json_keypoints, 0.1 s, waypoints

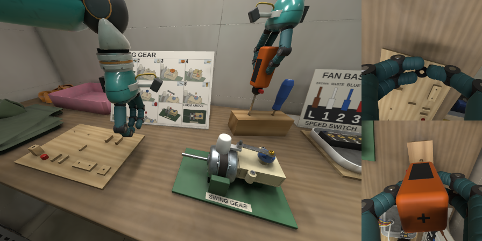R 602 -203 231, 1 2 -100, 100 4 1, 36, tips 0 -26 145, 12 27 146, -12 27 146. L 438 153 99, 0 0 -100, -100 -8 0, 6, tips 0 14 130, 12 -5 129, -12 -13 131. Base. Head 5 32. Camera 197 9 287, 84 8 -53, 9 -100 0
{"right": {"points": [601.6, -205.3, 351.4, 574.7, -204.2, 231.2, 630.2, -201.9, 231.6], "thumb": [0.0, -25.8, 144.7], "index": [11.5, 26.5, 146.3], "middle": [-11.5, 27.1, 146.4]}, "left": {"points": [437.9, 153.2, 219.1, 424.6, 152.1, 99.1, 451.0, 154.3, 99.1], "thumb": [0.0, 14.5, 129.6], "index": [11.5, -5.4, 129.5], "middle": [-11.5, -12.8, 131.5]}, "base": [0.0, 0.0, 0.000], "head": [0.094, 0.560]}

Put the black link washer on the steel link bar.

{"right": {"points": [601.6, -205.4, 331.4, 582.2, -203.9, 211.3, 622.8, -202.2, 211.6], "thumb": [0.0, 2.4, 133.5], "index": [11.5, 0.5, 136.3], "middle": [-11.5, 2.0, 137.7]}, "left": {"points": [432.6, 102.4, 239.1, 422.5, 102.7, 119.1, 442.5, 102.4, 119.1], "thumb": [0.0, 12.3, 128.2], "index": [11.5, -5.2, 129.5], "middle": [-11.5, -8.6, 129.5]}, "base": [0.0, 0.3, 0.000], "head": [0.081, 0.543]}
